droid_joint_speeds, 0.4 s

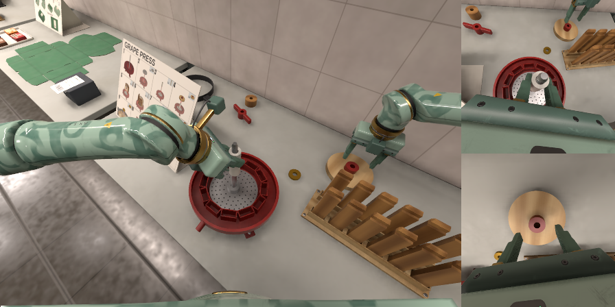R joints 95 55 -121 81 -104 72 -145, 488 -402 929, 0 0 -100, -49 -87 0, 67. L joints 74 34 -85 125 68 -69 56, 407 -15 1053, 35 -57 -74, -85 -52 0, 26. Torso joints 406. Base. Head -1 52. Camera 119 -1 1436, 62 -1 -79, -1 -100 0

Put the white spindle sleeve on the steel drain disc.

[0.00, 0.00, 0.00, 0.00, 0.00, 0.00, 0.00, 0.39, -0.30, -0.02, -0.09, -0.17, -0.38, 0.22, -0.15, 0.86, 0.000, 0.000, 0.000, 0.000, 0.00, 0.00]
